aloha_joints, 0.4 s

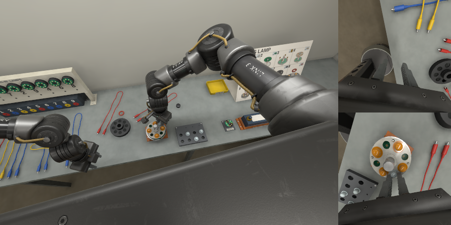R joints 81 3 -123 90 -57 -9 -134, 453 -61 857, 0 0 -100, 76 65 0, 16. L joints 79 38 -126 125 -57 -31 54, 329 270 872, 0 0 -100, 89 -45 0, 38. Torso joints 865. Base. Head -15 60. Camera 115 -17 1544, 48 -13 -87, -26 -97 0
[1.374, 0.670, -2.200, 2.182, -0.998, -0.536, 0.935, 0.35, 1.408, 0.057, -2.139, 1.563, -0.991, -0.158, -2.343, 0.14, 0.865, 0.000, 0.000, 0.000, -0.263, 1.046]

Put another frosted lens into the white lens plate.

[1.374, 0.670, -2.200, 2.182, -0.998, -0.536, 0.935, 0.35, 1.414, 0.059, -2.136, 1.570, -0.995, -0.156, -2.339, 0.28, 0.865, 0.000, 0.000, 0.000, -0.262, 1.046]
